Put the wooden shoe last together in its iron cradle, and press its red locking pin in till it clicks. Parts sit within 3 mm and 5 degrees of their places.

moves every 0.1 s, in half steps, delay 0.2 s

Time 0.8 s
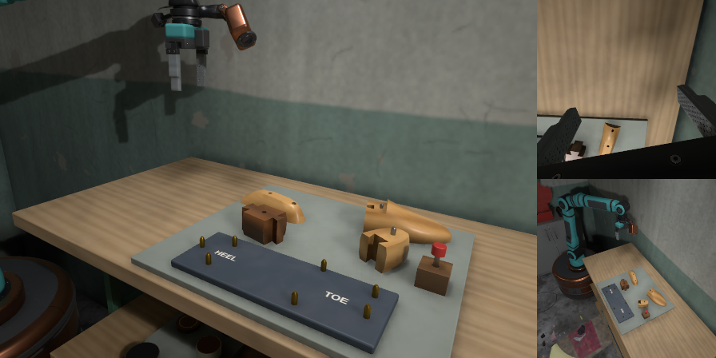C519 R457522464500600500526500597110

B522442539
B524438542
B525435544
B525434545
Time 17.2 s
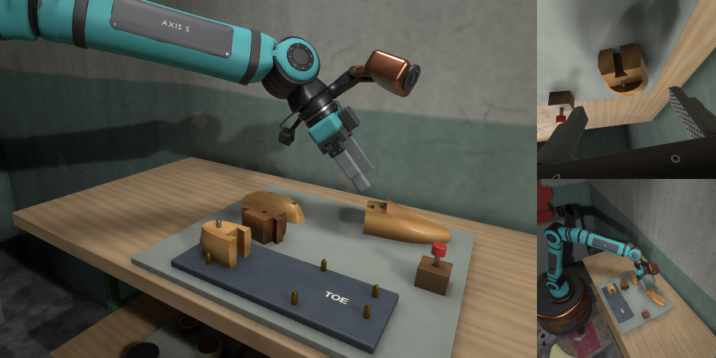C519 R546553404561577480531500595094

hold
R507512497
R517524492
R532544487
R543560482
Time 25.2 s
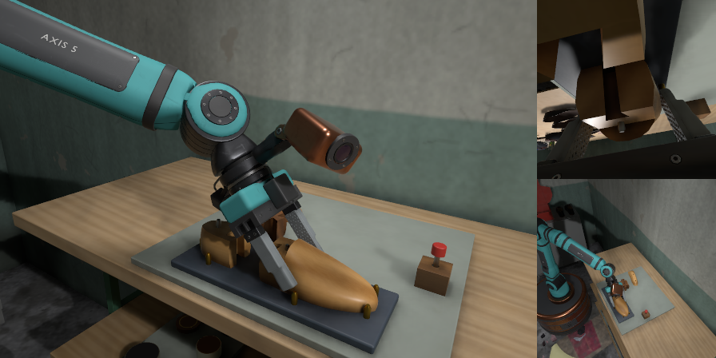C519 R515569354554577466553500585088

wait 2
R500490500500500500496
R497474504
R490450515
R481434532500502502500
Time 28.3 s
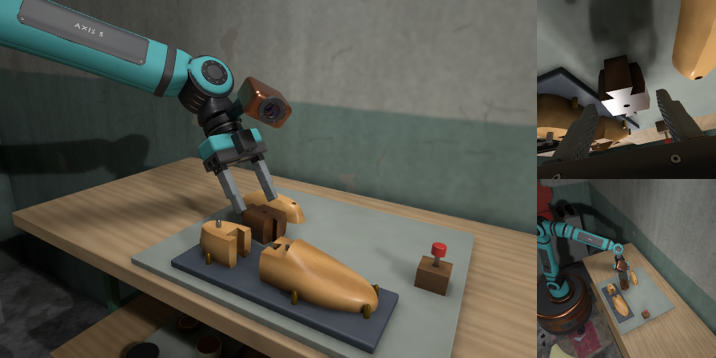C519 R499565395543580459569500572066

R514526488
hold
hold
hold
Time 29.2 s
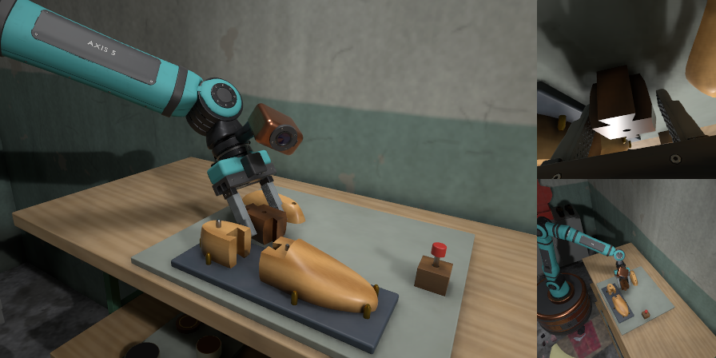C519 R502573392543580459569500573058

R502502498500500500490
R502502498500500500490
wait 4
R502494498
R502484498
R501462496
R499440490
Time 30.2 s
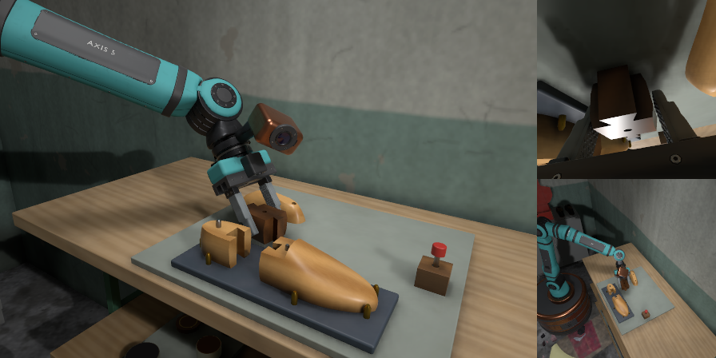C519 R502572392543580459569500573058

R498420473500496500500
R497412453500492500500
R495416426500486500500
R492428406500484500500
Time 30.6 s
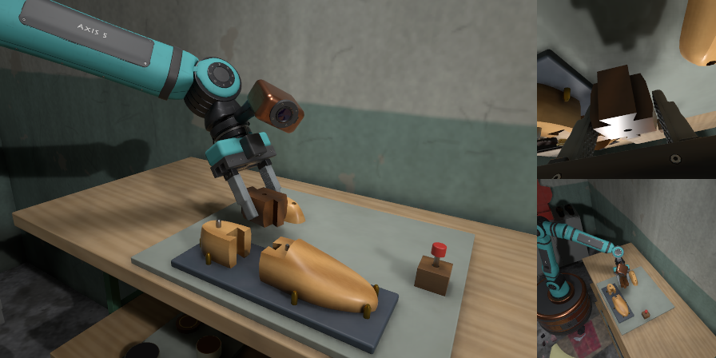C519 R502562390544580459568500573058

R491456394500480500500
R490482391500480500500
R492512406500484500500
R495528426500488500500
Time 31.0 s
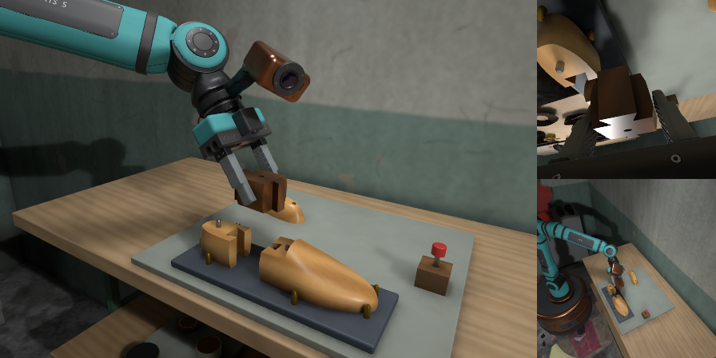C519 R501551373548581465559500581058

R499534455
R499528478500496500500
hold
R501508496
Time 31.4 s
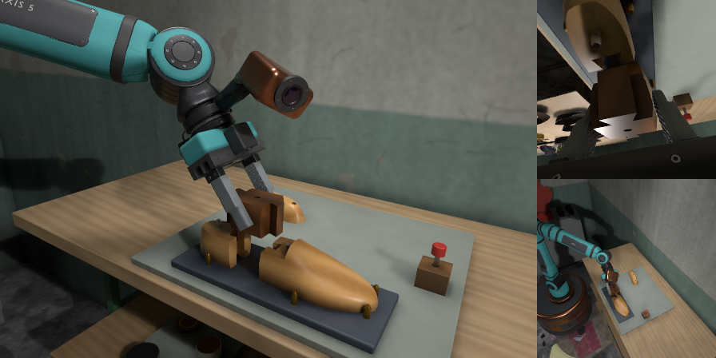C519 R500555364550581468555500584058

hold
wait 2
R502506498
R502510498500498500500
R502516498
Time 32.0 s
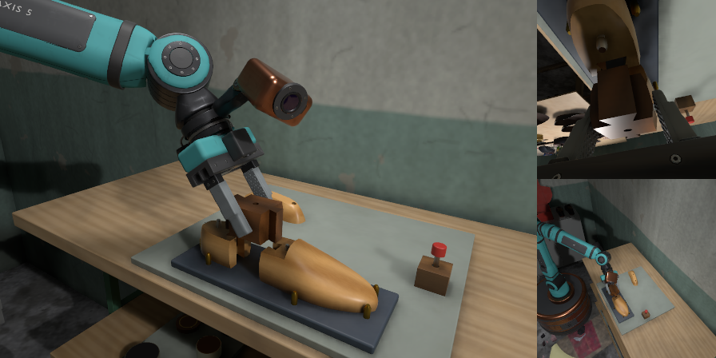C519 R499557363550581468554500584058

R502516498
R502516498
R502514498
hold
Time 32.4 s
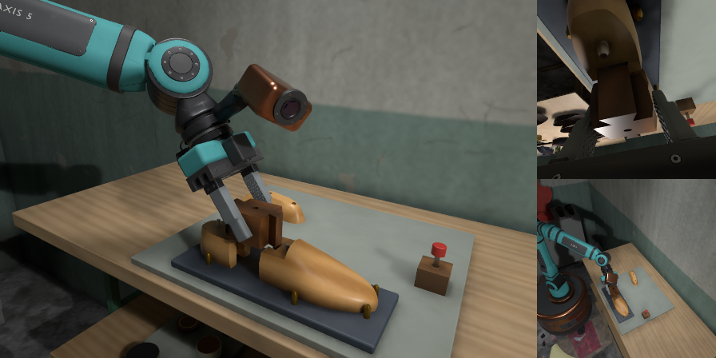C519 R499559363550580468554500584058

hold
hold
hold
R502510500
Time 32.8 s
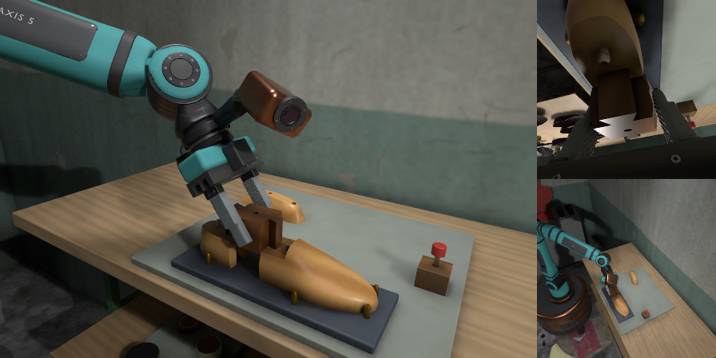C519 R499560363550580468554500584058

R502518500
R502530498
R502540498
R502544498
R502542498
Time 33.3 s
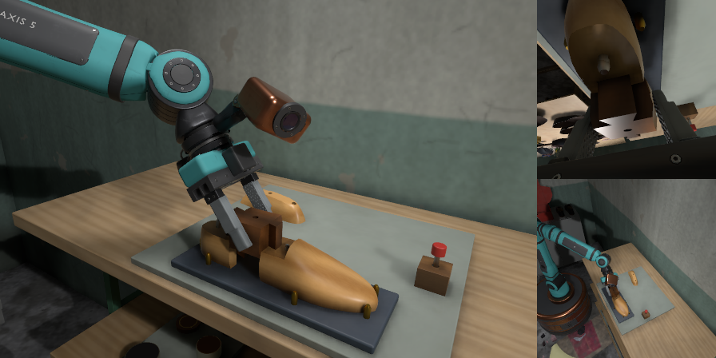C519 R499563363550580468554500584058

R502534498
R502524498
hold
hold
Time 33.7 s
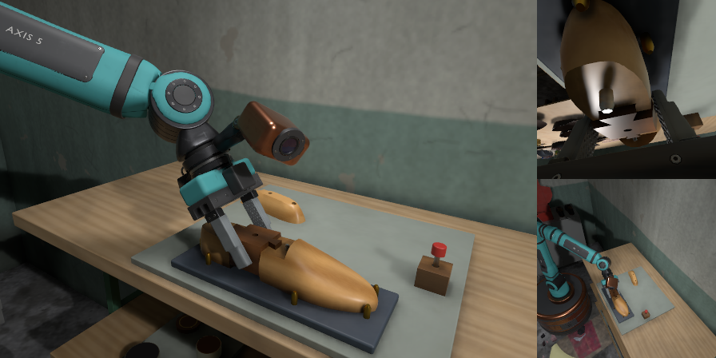C519 R499569363550580468554500584058

hold
R502504498500500500518
hold
hold
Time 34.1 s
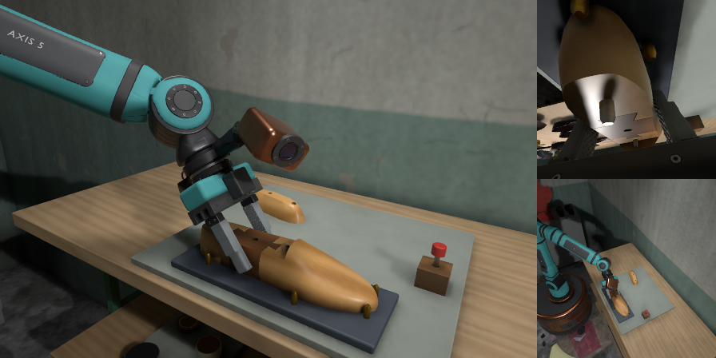C519 R500570363550580468554500584058

hold
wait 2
R500492500500500502496
R500478502
R497454506
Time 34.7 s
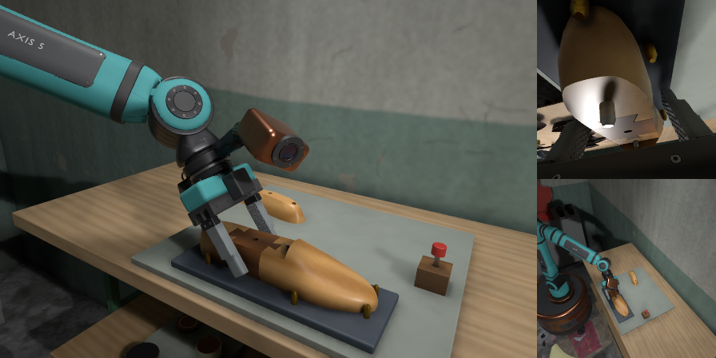C519 R500570363550580468554500584076

R496434512
R495424532502504502500
R498426554504506503500
R504438581505510505500
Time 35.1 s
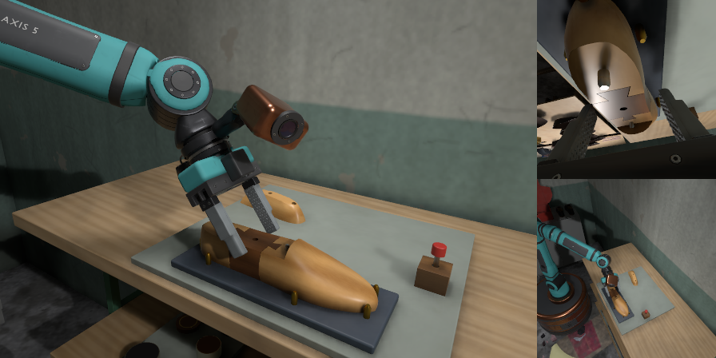C519 R498561365550581468554500584072

R507450602505512507500
R509464617505514509500
R508474624506514511500
R509484629506514511500
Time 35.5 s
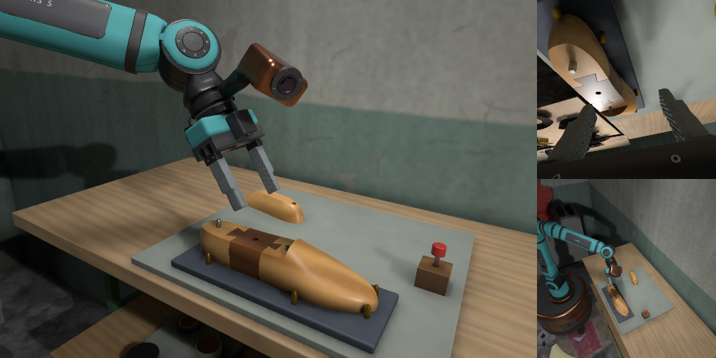C519 R499551381545583467559500580072

R509492629509514509500
R509504631509514509500
R507512628509514509500
R508522623507514509500
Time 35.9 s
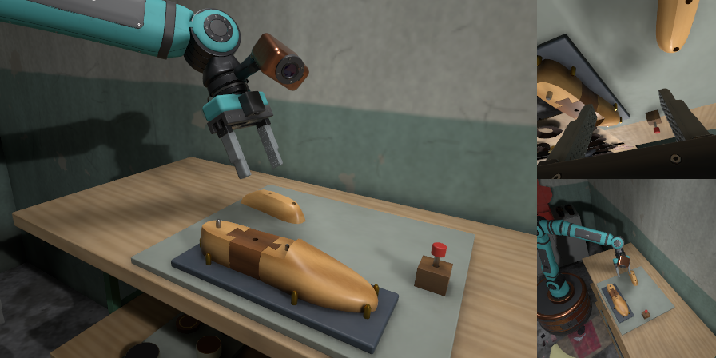C519 R500549399539586467565500576072

R508528612507514509500
R507526588505510507500
R505520563505508505500
R503512535
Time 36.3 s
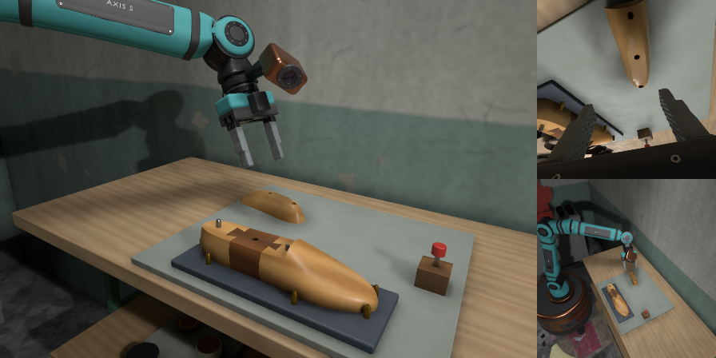C519 R500552419532589467571501570072

hold
hold
hold
R507512495500500500497
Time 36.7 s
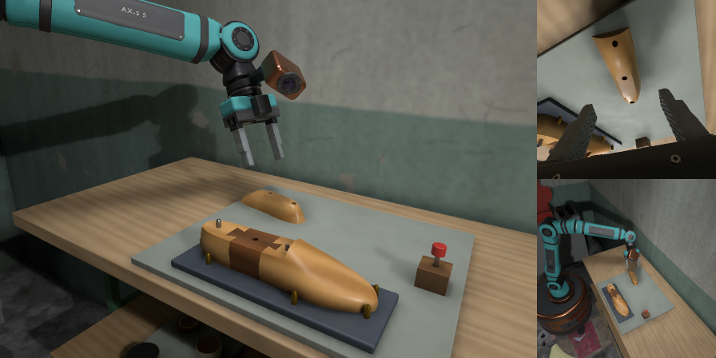C519 R501554426530590468573500568072

R512526488
R517550478
R522570473502498500500
R524580471
R524578471
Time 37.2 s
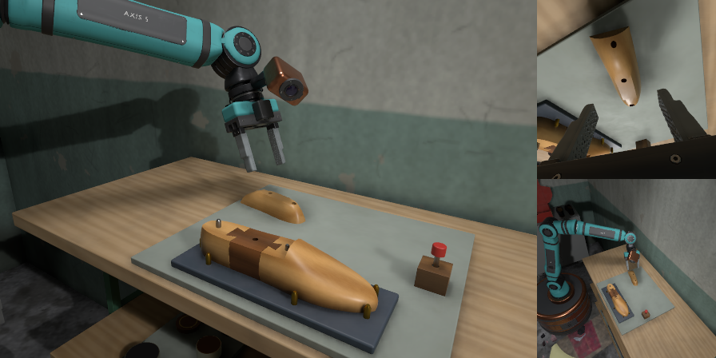C519 R502557424530590468573500568069

R522568475
R519556481
R514540486
R509526491
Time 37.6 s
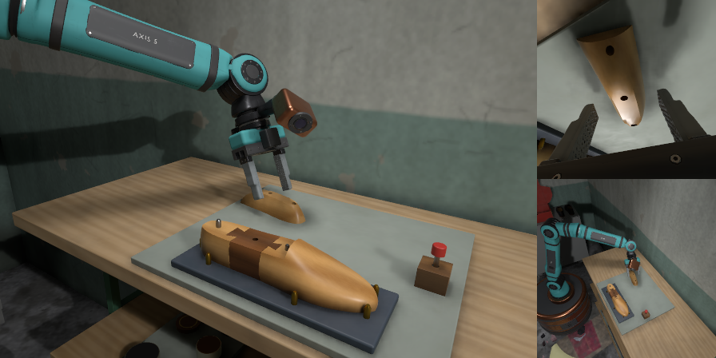C519 R506571420530590469572500569069

R505514495
hold
hold
hold
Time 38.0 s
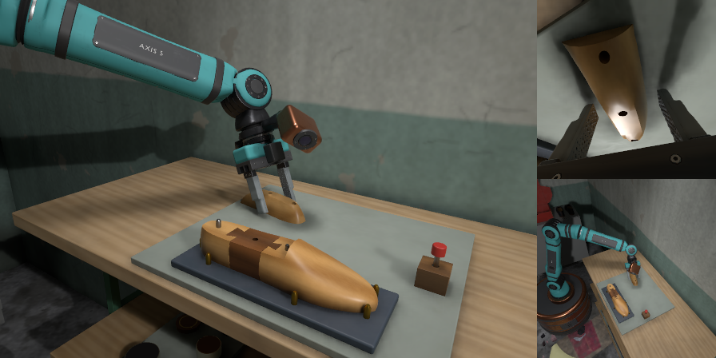C519 R508575418530590469572500569069

hold
hold
R500500498
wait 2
R500500498500500500460
R500500498500500500460
R500500498500500500460
R500500498500500500460
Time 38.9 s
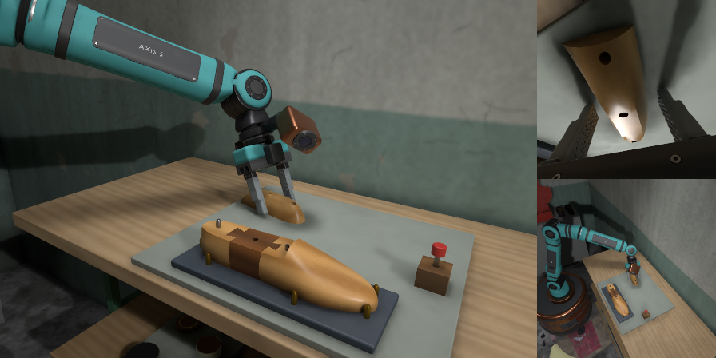C519 R508575418530590469572500569059

R500502498500500500490
R500502498500500500490
R500502498500500500490
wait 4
R500492498
R500482498
R501460496500496500500
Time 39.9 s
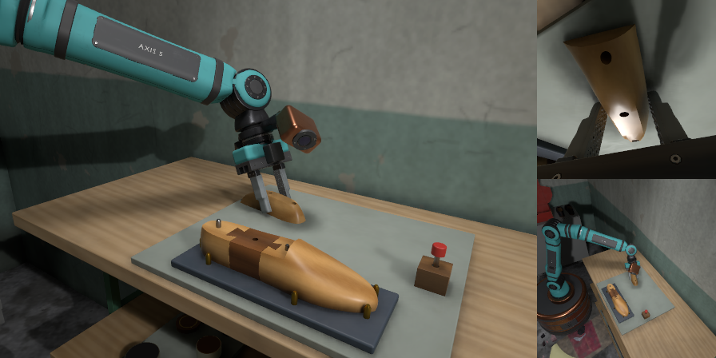C519 R507575418530590468572500569048

R501442492500488500500
R500438484500470500500
R500446474500450500500
R497462463500428500500
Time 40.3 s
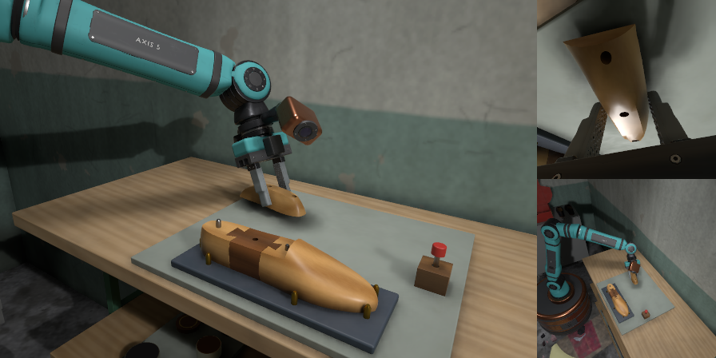C519 R507568418531590470570500572048

R496474459500416498500
R495482455500408498500
R495486455500406498500
R493486454500406498500
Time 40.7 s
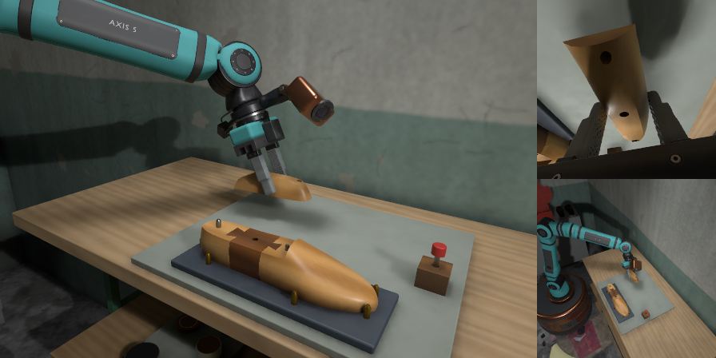C519 R507562412540590484536501593048

R492486456502408498500
R492488456502410498500
R490486456502410500500
R491488454500408500500
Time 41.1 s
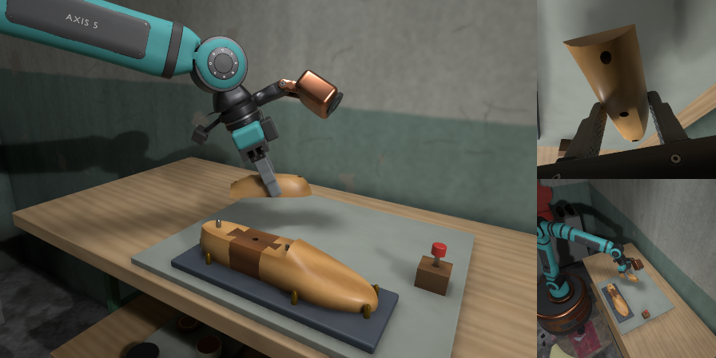C519 R505560405543590507483501599048

R489488454500406500500
R487488454500406500500
R485488451502404500500
R483488451502404500500
